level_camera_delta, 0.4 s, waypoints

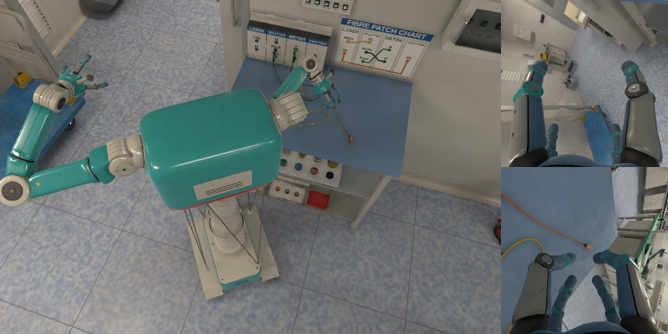R 356 1237 1019, 58 69 -43, -11 -46 -88, 38, tips 0 -26 123, 26 0 123, 0 26 123, -26 0 123. L -588 936 900, 11 47 88, 91 30 -27, 126, tips 0 73 123, 73 0 123, 0 -73 123, -73 0 123. Base. Camera 1364, -1 87 49, 100 1 0

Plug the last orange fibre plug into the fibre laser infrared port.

R538529443502549509501t500500500i500500500m500500500r500500500 L500500500 B500500500
